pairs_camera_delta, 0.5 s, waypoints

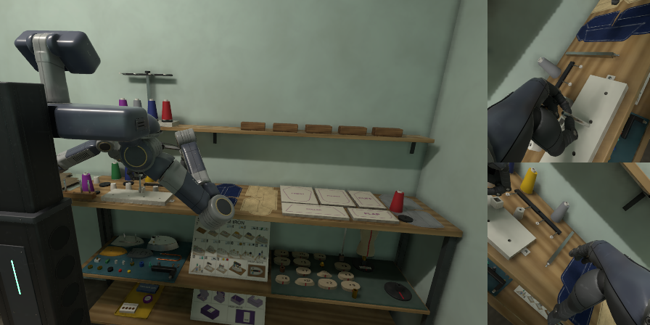R -248 66 1097, -4 94 35, -10 -35 93, 96, tips 15 -12 123, 21 106 124, 4 106 125, -13 107 122, -28 104 102. L -490 84 1181, 1 95 32, -62 26 -74, 0, tips 17 -35 106, 19 -53 108, 6 -43 64, -10 -41 58, -21 -39 54. Base. Camera 522, 3 -96 -27

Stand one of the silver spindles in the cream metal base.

R: position x=+1 y=+0 z=+0 thumb thumb_x=+0 thumb_y=+0 thumb_z=+0 index index_x=+0 index_y=+0 index_z=+0 ring ring_x=+0 ring_y=+0 ring_z=+0 | L: position x=+89 y=+20 z=+8 rotation rx=+0.3 ry=-1.7 rz=-1.0 thumb thumb_x=+0 thumb_y=-6 thumb_z=-3 index index_x=+1 index_y=+5 index_z=-4 middle middle_x=+0 middle_y=+0 middle_z=+0 ring ring_x=+0 ring_y=+0 ring_z=+0 little little_x=+0 little_y=-1 little_z=+0 | base forward=+0 left=+0 turn_left=+0.0
